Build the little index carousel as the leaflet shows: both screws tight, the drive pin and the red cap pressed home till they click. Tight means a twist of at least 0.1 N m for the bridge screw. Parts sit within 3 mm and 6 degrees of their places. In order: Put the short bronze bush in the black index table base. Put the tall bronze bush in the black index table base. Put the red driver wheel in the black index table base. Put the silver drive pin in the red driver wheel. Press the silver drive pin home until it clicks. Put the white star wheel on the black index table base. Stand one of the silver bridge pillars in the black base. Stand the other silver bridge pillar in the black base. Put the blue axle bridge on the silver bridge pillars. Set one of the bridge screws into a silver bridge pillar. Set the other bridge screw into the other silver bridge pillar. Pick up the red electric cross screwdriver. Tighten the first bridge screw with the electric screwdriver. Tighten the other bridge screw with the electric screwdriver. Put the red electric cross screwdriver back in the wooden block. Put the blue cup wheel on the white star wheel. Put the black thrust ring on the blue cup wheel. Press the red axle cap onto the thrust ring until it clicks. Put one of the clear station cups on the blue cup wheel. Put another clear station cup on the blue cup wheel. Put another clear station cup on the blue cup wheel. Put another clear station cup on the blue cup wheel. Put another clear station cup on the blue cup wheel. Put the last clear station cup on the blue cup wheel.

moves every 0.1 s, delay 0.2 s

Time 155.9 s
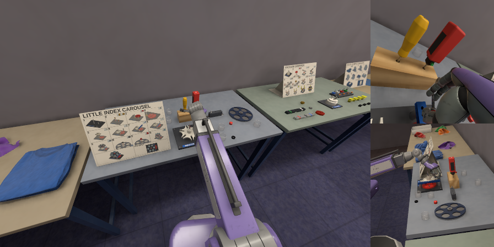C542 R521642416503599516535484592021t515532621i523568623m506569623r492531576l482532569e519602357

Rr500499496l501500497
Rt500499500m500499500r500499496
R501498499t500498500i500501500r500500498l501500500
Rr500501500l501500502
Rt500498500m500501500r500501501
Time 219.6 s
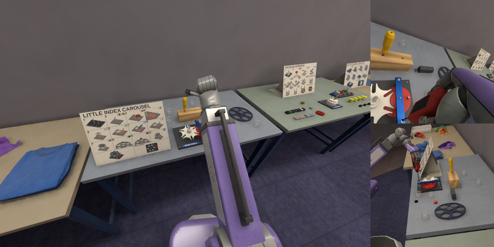C542 R533604386499600499548502588036t513517622i520568623m504569623r487569620l472564608e527567340

hold
Rt509539486i499479494
R501503499t514539485i499481494m501486495r501492498
Rt519540485i499483495
R501499500500500500500t524541485i499485496
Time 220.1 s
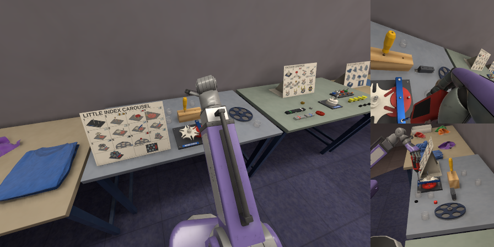C542 R533604386499600498548502588035t501516621i521563623m505569623r487573620l472564608e527567340

Rt526541485m498487496r500491498
Rt527542484i499485495
hold
Rt528543483
hold
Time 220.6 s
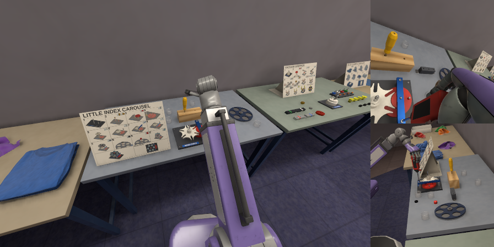C542 R532604386499600499546501589035t501516621i521563623m506570623r487573620l472564608e527567339

R501498500500499500500
R501497500500494500500
R500496500500492500500
R500495500500491500500
R500495500500491500500t523542482i499481494m499486495r500494499
